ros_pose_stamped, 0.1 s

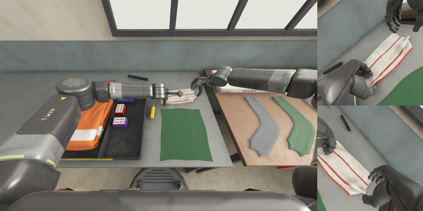R 583 -243 59, 0 0 -100, 95 32 0, 47, tips 15 16 124, 21 78 125, 4 78 125, -12 79 122, -28 81 109. L 538 -45 16, 0 -9 -100, -99 14 -1, 30, tips 15 -24 125, 21 -69 125, 4 -70 125, -12 -69 122, -27 -71 109. Base. Head 0 50. Camera 94 -2 559, 60 0 -80, 0 -100 0
right_pose: {position: {x: 0.5828, y: -0.2427, z: 0.0591}, orientation: {x: 0.584, y: 0.812, z: -0.001, w: 0.000}}
right_gripper: {position: 0.0473}
right_thumb: {thumb_x: 0.0149, thumb_y: 0.0160, thumb_z: 0.1243}
right_index: {index_x: 0.0210, index_y: 0.0783, index_z: 0.1255}
right_middle: {middle_x: 0.0039, middle_y: 0.0783, middle_z: 0.1255}
right_ring: {ring_x: -0.0123, ring_y: 0.0789, ring_z: 0.1216}
right_little: {little_x: -0.0279, little_y: 0.0808, little_z: 0.1091}
left_pose: {position: {x: 0.5375, y: -0.0451, z: 0.0160}, orientation: {x: 0.655, y: -0.754, z: 0.031, w: 0.030}}
left_gripper: {position: 0.0301}
left_thumb: {thumb_x: 0.0149, thumb_y: -0.0241, thumb_z: 0.1247}
left_index: {index_x: 0.0212, index_y: -0.0690, index_z: 0.1252}
left_middle: {middle_x: 0.0041, middle_y: -0.0696, middle_z: 0.1252}
left_ring: {ring_x: -0.0123, ring_y: -0.0695, ring_z: 0.1215}
left_little: {little_x: -0.0274, little_y: -0.0714, little_z: 0.1091}
base: {forward: 0.0000, left: 0.0000, turn_left: 0.000}
head: {pan: 0.002, tilt: 0.874}

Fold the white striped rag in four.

right_pose: {position: {x: 0.5841, y: -0.2436, z: 0.0559}, orientation: {x: 0.625, y: 0.780, z: -0.001, w: -0.001}}
right_gripper: {position: 0.0477}
right_thumb: {thumb_x: 0.0148, thumb_y: 0.0153, thumb_z: 0.1243}
right_index: {index_x: 0.0210, index_y: 0.0787, index_z: 0.1255}
right_middle: {middle_x: 0.0039, middle_y: 0.0781, middle_z: 0.1255}
right_ring: {ring_x: -0.0124, ring_y: 0.0790, ring_z: 0.1216}
left_pose: {position: {x: 0.5375, y: -0.0445, z: 0.0130}, orientation: {x: 0.656, y: -0.754, z: 0.030, w: 0.032}}
left_gripper: {position: 0.0316}
left_thumb: {thumb_x: 0.0148, thumb_y: -0.0238, thumb_z: 0.1247}
left_index: {index_x: 0.0212, index_y: -0.0697, index_z: 0.1259}
left_middle: {middle_x: 0.0036, middle_y: -0.0733, middle_z: 0.1274}
left_ring: {ring_x: -0.0123, ring_y: -0.0696, ring_z: 0.1215}
left_little: {little_x: -0.0273, little_y: -0.0715, little_z: 0.1091}
base: {forward: -0.0001, left: 0.0002, turn_left: 0.000}
